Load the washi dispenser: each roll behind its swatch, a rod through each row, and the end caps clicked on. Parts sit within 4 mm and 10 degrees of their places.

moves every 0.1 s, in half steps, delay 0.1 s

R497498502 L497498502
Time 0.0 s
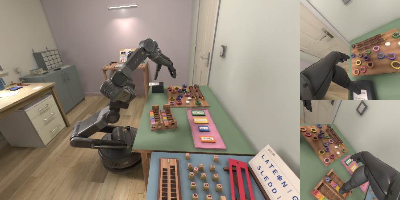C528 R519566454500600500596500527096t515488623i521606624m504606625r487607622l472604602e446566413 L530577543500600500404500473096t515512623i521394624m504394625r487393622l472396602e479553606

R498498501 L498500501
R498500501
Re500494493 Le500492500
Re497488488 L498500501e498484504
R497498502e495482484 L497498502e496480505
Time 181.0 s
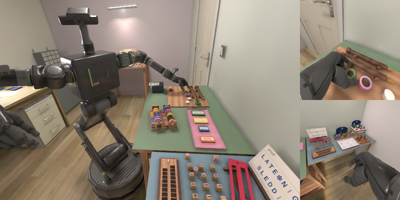C528 R411563322538588527557500418021t515521625i515572625m506543575r490540566l479539560e311526368 L574622530545576454428500431034t515487624i515419626m507457574r490460566l479460559e476554576

L502532499
L501512497
hold
hold
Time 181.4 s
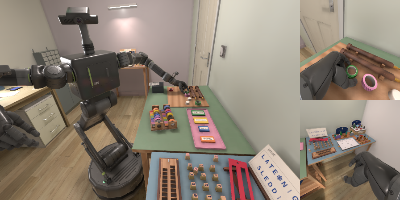C528 R411563322538588527557500418021t515521625i515572625m506543575r490540566l479539560e311525368 L575628531545576453428500431034t515487624i515419626m507457574r490460566l479460559e478557575

hold
hold
L502500496
L501500494
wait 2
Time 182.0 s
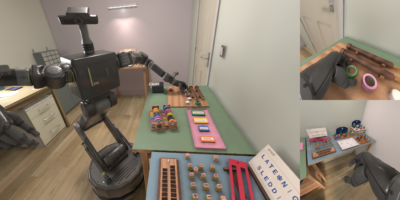C528 R411563322538588527557500418021t515521625i515572625m506543575r490540566l479539560e310525368 L575629530545576453428500431034t515487624i515419626m507457574r490460566l479460559e478556575

hold
Lt500495500i500505500
hold
Lt500495500i500505500
Lt500496500i500506500
Lt500496500i500506500
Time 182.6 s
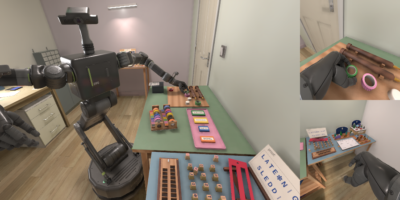C528 R411563322538588527557500418021t515521625i515572625m506543575r490540566l479539560e310525368 L575628530545576453428500431027t515482624i515424626m507457574r490460566l479460559e478556575

Lt501500500i500503500
Lt501495499i501506499r500500499
Lt501488498i502512498m500500497r500500497l500500498
Lt501483496i502516496
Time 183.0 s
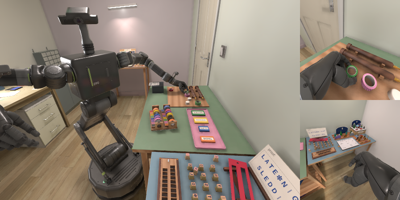C528 R411563322538588527557500418021t515521625i515572625m506543575r490540566l479539560e310525368 L575628530545576453428500431025t515482624i515427626m507457574r490460566l479460559e478556575

Lm500500497r500500497l501500497
Lt501483497i502517496m500500497r500500497
Lm500500497l501499498
L502492499m500500497r500500497l500500498
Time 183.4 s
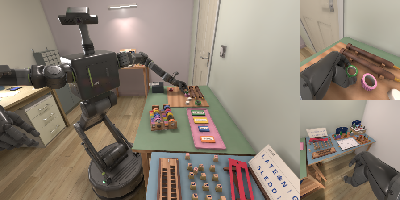C528 R411563322538588527557500418021t515521625i515572625m506543575r490540566l479539560e310525368 L575628530545576453428500431023t515480624i515428625m507457569r490460562l479460556e478557575

L502476499
L496454490503500501500m500500497r500499497l500500498
L490432476507502503500
L481430451514508508500m500500497r500499497l500499498
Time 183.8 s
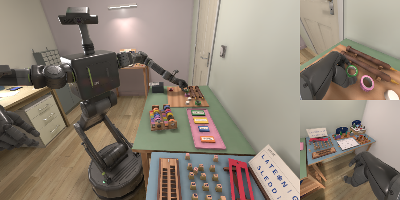C528 R411563322538588527557500418021t515521625i515572625m506543575r490540566l479539560e310525368 L574622529545576454428501431023t515480624i515428625m507457566r490459559l479460554e477555576

L471450424524512511500
L463470403530514514500
L459482398533514515500m500499499r500499499l500499499
L460486400533516515500
